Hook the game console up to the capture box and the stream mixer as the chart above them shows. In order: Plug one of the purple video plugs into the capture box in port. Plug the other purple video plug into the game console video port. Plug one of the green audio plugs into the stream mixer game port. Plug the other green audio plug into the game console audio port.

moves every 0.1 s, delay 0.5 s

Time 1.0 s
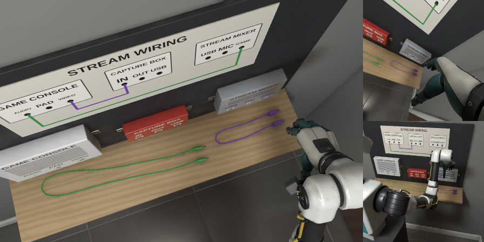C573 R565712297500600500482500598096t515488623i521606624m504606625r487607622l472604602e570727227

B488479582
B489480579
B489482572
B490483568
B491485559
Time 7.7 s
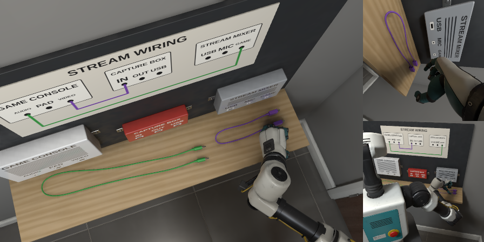C573 R575770318562574526464498593045t514506621i515588622m506544575r490540566l479539560e611739227

R499499499
hold
hold
R499498499
hold
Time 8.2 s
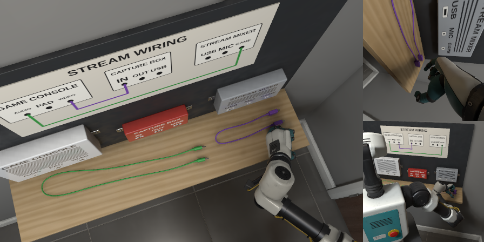C573 R581777318565572524465500594045t514506621i515588622m506544575r490540566l479539560e613739225

R498497499
hold
R499498499
hold
R499499501
R495501509
R492504519500499499500
R488507529
R486509535
R486508533500499500500
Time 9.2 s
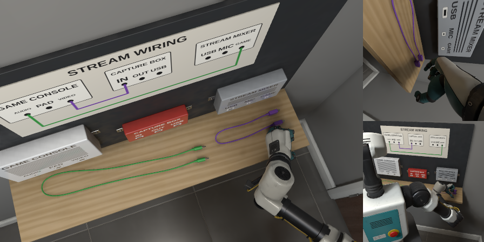C573 R581777318565572524465500594045t514506621i515588622m506544575r490540566l479539560e613739225

R489506527
R494503515
R498500506
hold
hold
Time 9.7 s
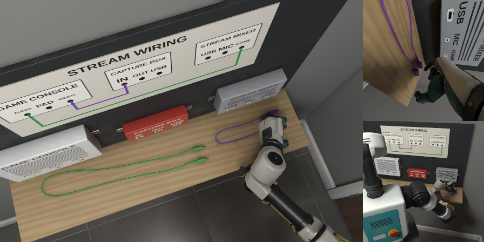C573 R577781330565572524465501594045t514506621i515588622m506544575r490540566l479539560e601743229

hold
hold
hold
hold
R500497498
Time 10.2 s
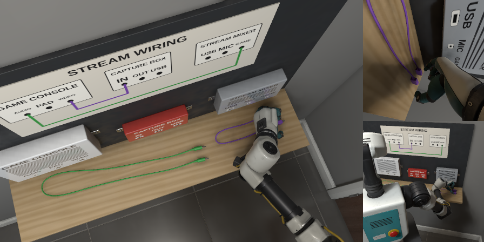C573 R575783336565572525464501593045t514506621i515588622m506544575r490540566l479539560e592743233

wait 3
R505502494
R510506489501501500500
R513509487501502500500
R510509489
R506509492
R503509495
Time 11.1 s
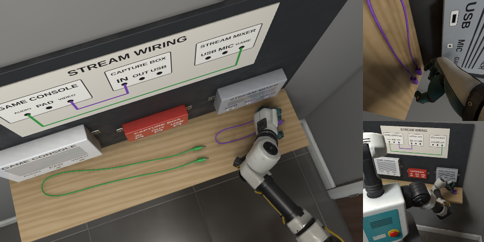C573 R575782336565572525464501593045t514506621i515588622m506544575r490540566l479539560e592743232

R501504496
R501499494
R502495493
R502493492
R502493492
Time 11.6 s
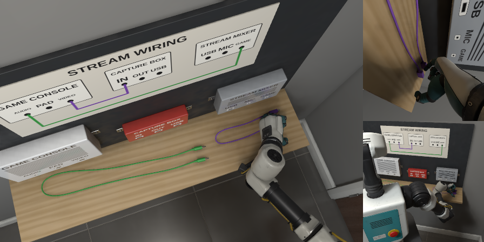C573 R579787331565572524465500594045t514506621i515588622m506544575r490540566l479539560e598744229

R502494491
R502495492
R502497494
R501497497
R500498498
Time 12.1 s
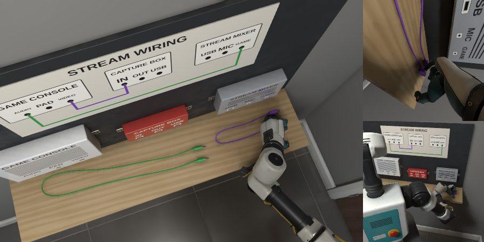C573 R580788329565572524465500594045t514506621i515588622m506544575r490540566l479539560e600744227

hold
hold
hold
R501499496
R502500493
